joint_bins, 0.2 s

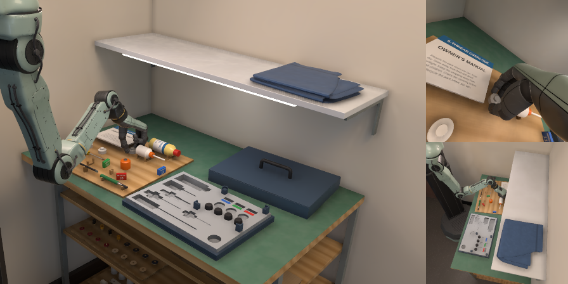R joints -65 10 109 -16 -85 24, 346 477 831, 0 0 -100, 79 61 0, 26, tips 20 33 148, 31 77 150, 9 79 150, -14 49 76. Torso joints 611. Base. Camera 467 -1253 1625, 11 91 -40, 99 -9 6

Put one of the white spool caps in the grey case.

128 131 135 128 119 125 24 128 128 128 128 127 128 128 127 128 128 128 127 128 128 128 128
